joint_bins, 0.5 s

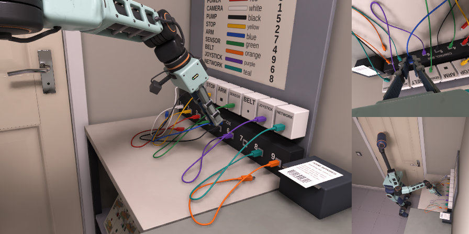R joints 61 81 82 102 -109 55 50, 682 -103 141, 58 0 -82, 0 100 0, 15. Torso joints 395. Base. Camera 249 -744 405, 42 84 -33, 90 -44 1

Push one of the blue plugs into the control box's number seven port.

100 153 110 80 115 109 116 0 129 128 128 128
